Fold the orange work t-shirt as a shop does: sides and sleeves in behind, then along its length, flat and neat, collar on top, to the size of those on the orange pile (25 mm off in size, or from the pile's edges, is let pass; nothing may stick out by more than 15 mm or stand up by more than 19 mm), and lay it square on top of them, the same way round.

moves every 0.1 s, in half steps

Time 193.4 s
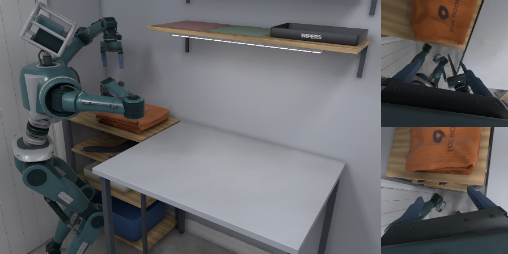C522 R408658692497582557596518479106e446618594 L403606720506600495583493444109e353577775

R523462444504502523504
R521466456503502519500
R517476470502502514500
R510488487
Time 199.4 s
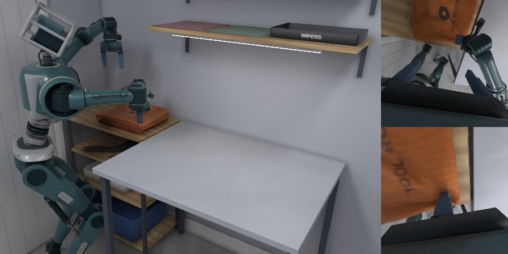C522 R435683717500600500586500448000e444619642 L403606720506600496583493444109e353577775

R502468499500500500510
R502450499503498500507
R498442494506498500526
R487446482514496504500
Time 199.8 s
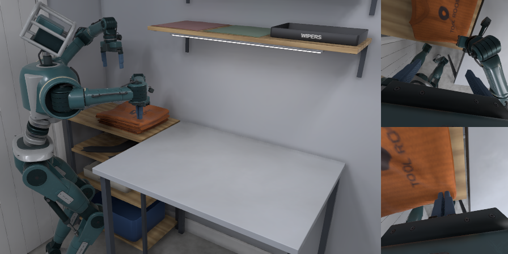C522 R435673717500600502586501449006e444615640 L403606720506600496583493444109e353577775

R477456470522494505537
R471464456524492504500
R468468449522492505536
R466470447521494506500
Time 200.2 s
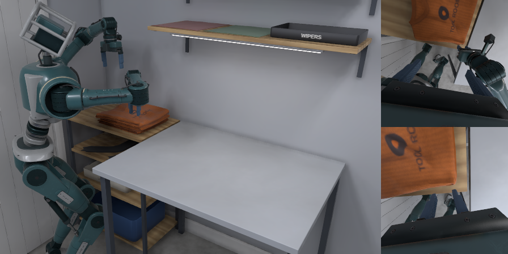C522 R429665708497598519589512455042e448613624 L403606720506600495583493444109e353577775

R466470447521494506532
R466470447522492505500
R469470450527492504528
R469470450527492504500
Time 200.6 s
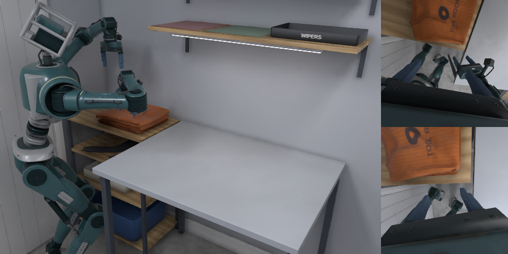C522 R422658697492593536590522463078e448615605 L403606720506600495583493444109e353577775

R468470449527492504525
R466472447527492504500
R468472449527492504514
R472478458521492503500
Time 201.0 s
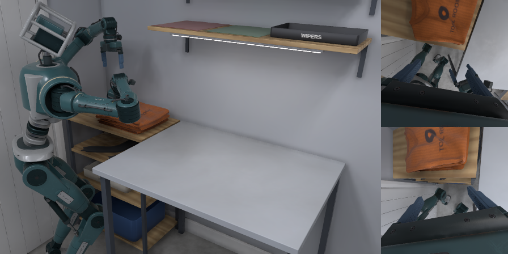C522 R415652685488584553591530473110e442617584 L403606720506600495583493444109e353577775

R480484470515494503500
R490492485
hold
hold
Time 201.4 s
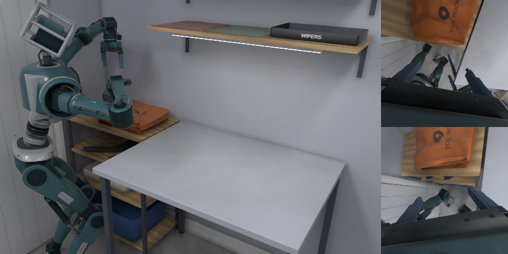C522 R412650681485580559592533478110e438618576 L403606720506600496583493444109e353577775

R495508512497500497495
R485514526496502493484e523492543
R476522543494502490500
R472528554491502486487
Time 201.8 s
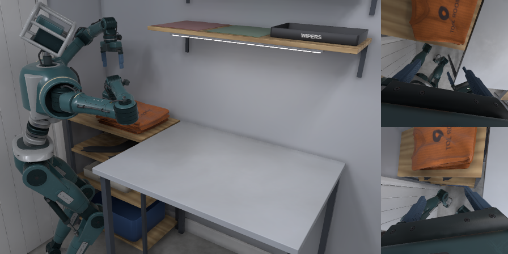C522 R409653686490582557593528477094e443617585 L403606720506600496583493444109e353577775

R469530560492502484500
R469528560490504482488
R469526560490504482500
R468526561490504482486
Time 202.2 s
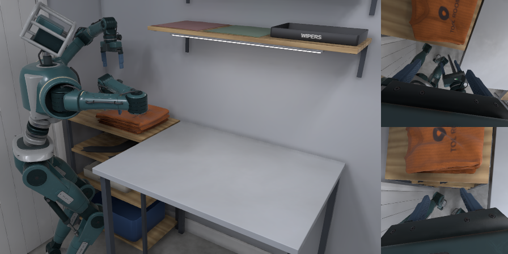C522 R403659699502586550595514473073e449616612 L403606720506600496583493444109e353577775

R468524561490502482500
R468522561492502484486
R465520561495502488500
R463518562498500494488
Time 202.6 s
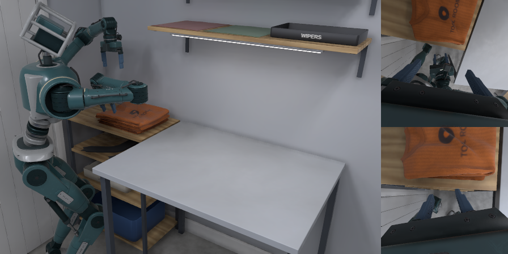C522 R395664713513588545595501470051e445615638 L403606720506600496583493444109e353577775

R462516563496498498500
R460514565497498500488
R459514563498498501500
R460514565500498503485
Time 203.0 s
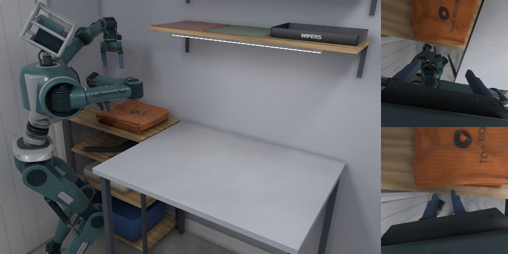C522 R387668727513589543596500471030e438616655 L403606720506600496583493444109e353577775

R462514563498496501500
R465514564500496500486
R470518567500498500500
R478522568500498500491
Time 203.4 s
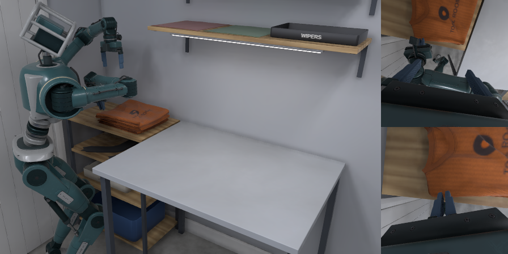C522 R379671741512590542596500473006e429618667 L403606720506600496583493444109e353577775

R488522554
R495518538
R498508520
R500502506
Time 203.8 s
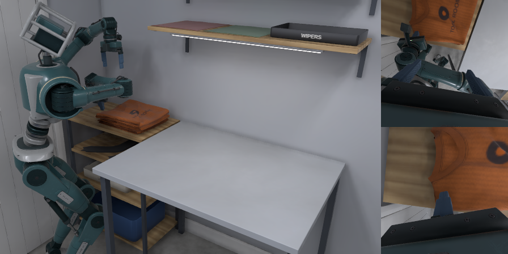C522 R377675750512590542597500474000e423620672 L403606720506600496583493444109e353577775

hold
hold
hold
R501504502
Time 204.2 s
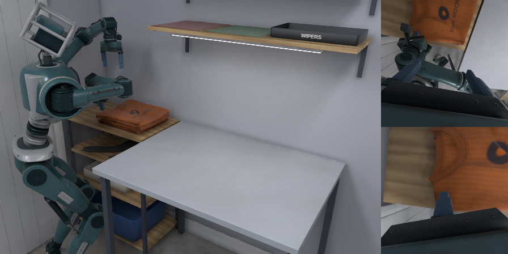C522 R377675750511590542597500474000e423620672 L403606720506600496583493444109e353577775

R501508502
R500508500
R500508500
R500510500
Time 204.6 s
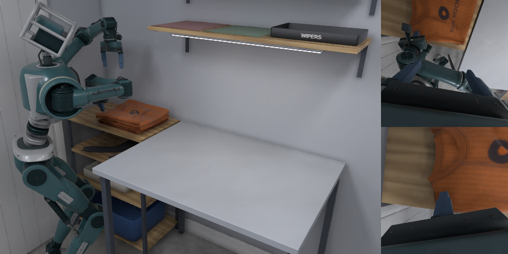C522 R377677750511590542597500474000e423621672 L403606720506600496583493444109e353577775

R500510500
R499508498
R499508498
R500510500
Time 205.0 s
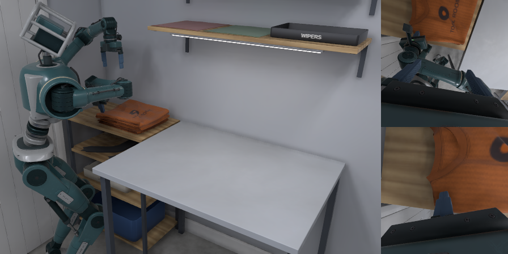C522 R377679750511590542597500474000e423622672 L403606720506600496583493444109e353577775

R500510500
R500508500
R500508500
R500508500
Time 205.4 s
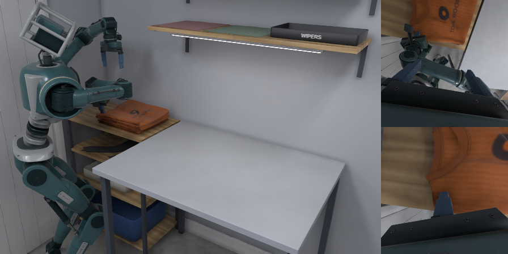C522 R377681750511590542597500474000e423622672 L403606720506600496583493444109e353577775

R500510500
R500510500
R500508500
R500508500
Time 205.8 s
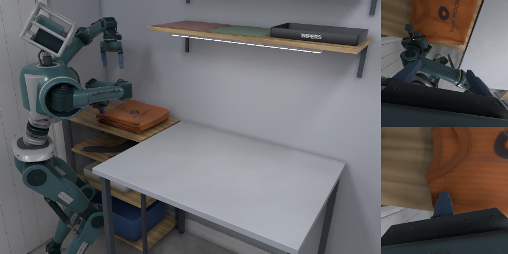C522 R377682750512590542597500474000e423623672 L403606720506600496583493444109e353577775

R500510500
R500510500
R500500500
hold
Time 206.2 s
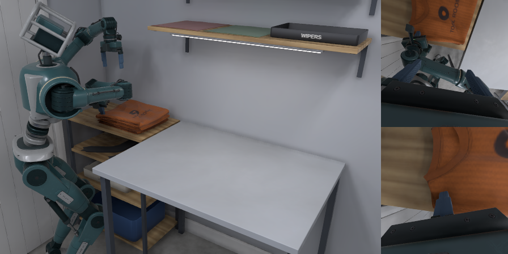C522 R377683750512590542597500474000e423624672 L403606720506600496583493444109e353577775

hold
hold
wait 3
R500502503
R501502504
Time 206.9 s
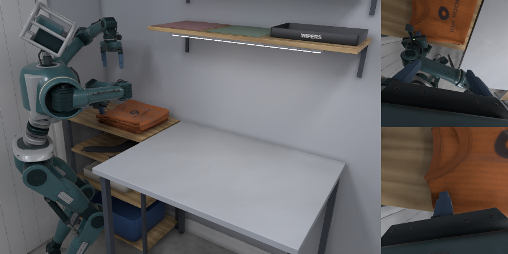C522 R377683750512590542597500474000e423624672 L403606720506600496583493444109e353577775

R502502506
R502502506
R502502506
R505502506500502500500
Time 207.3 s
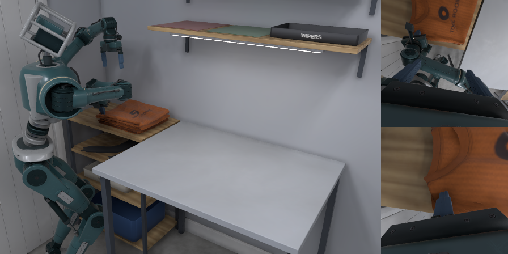C522 R378683751512590542596500474000e422624672 L403606720506600496583493444109e353577775

R505502506
R502502506
R502502506
R504502507
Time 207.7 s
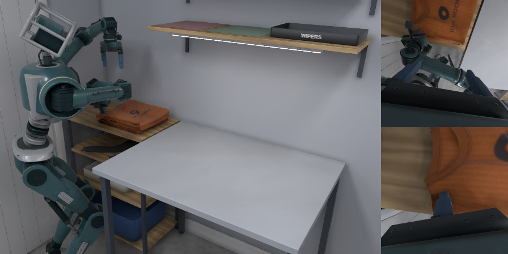C522 R379683752512590542596500473000e422624673 L403606720506600496583493444109e353577775

hold
hold
hold
R501486502
R503468500501500502510
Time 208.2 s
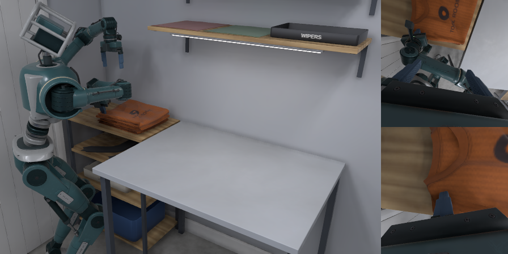C522 R379682752512590542596500473000e422623673 L403606720506600496583493444109e353577775

R505448493
R506438479500498500521
R510450455
R514470436500500500520
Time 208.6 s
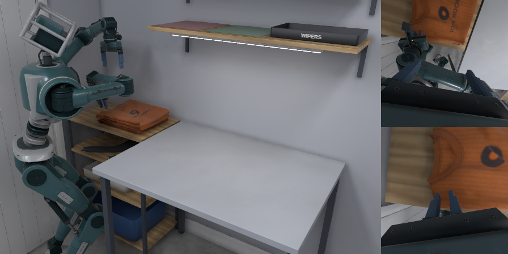C522 R380671747511590542597500474021e426617669 L403606720506600495583493444109e353577775

R521480428
R525482427502502499521
R529484429e540498445
R533486431502502499517e539500441
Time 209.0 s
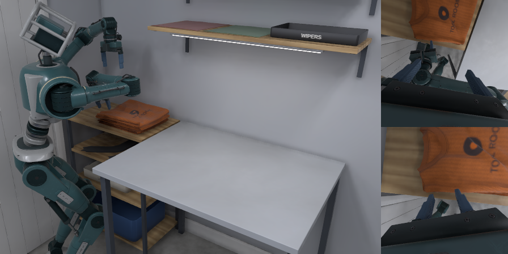C522 R385666732512589544596500473050e436615658 L403606720506600496583493444109e353577775

R537488432503504500500e538494434 Le500502500
R537488432501504502516
R537486432500502500500
R537482432502502499513
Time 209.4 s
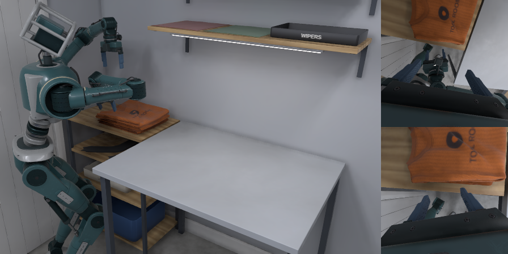C522 R393663717513589545596501471075e443613643 L403606720506600495583493444109e353577775

R536482434504500505500
R534482435506498510509
R534482435507498515500
R533478436508498519507
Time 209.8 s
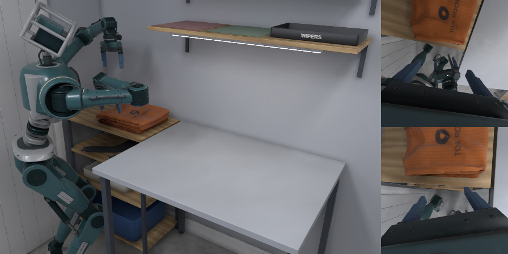C522 R401659703507587549596508472092e448614620 L403606720506600495583493444109e353577775

R531476437510496521500
R531476437511496519507
R532474439510498518500
R532474442508498519503
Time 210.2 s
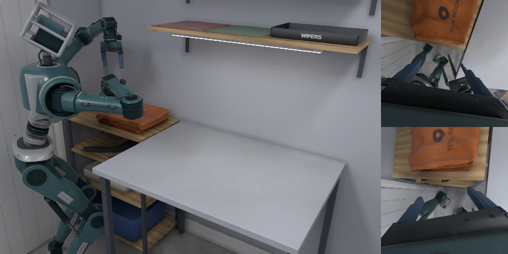C522 R408654689493583556594525476106e445616591 L403606720506600495583493444109e353577775

R527478451507496515500
R520484465505498512500
R511490483
hold
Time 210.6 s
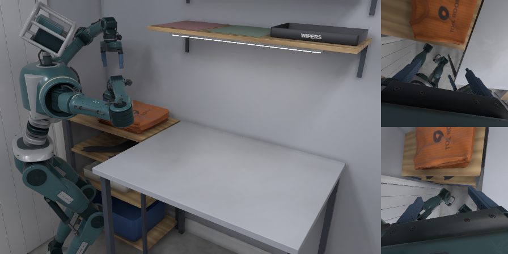C522 R412650681485579559592534478110e438617576 L403606720506600496583493444109e353577775

R500500500500500500500
hold
hold
hold
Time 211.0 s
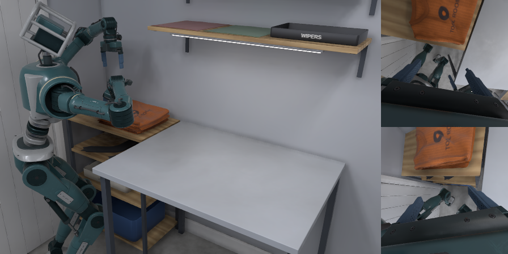C522 R412650681484579559592534478110e438617576 L403606720506600496583493444109e353577775

hold
hold
hold
hold
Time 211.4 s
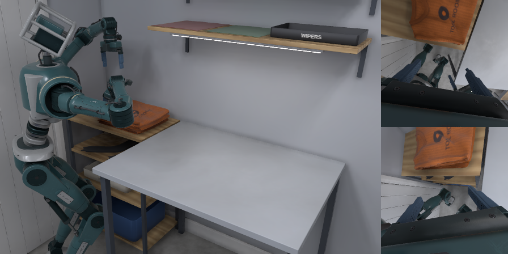C522 R412650681485579559592534478110e438617576 L403606720506600496583493444109e353577775

hold
hold
hold
hold
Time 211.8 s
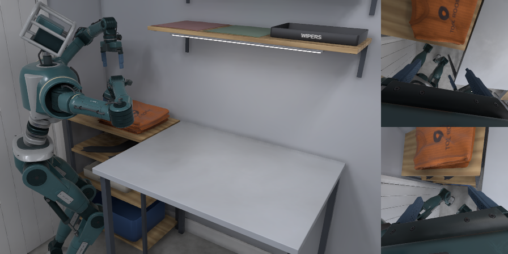C522 R412650681485579559592534478110e438617576 L403606720506600496583493444109e353577775

done
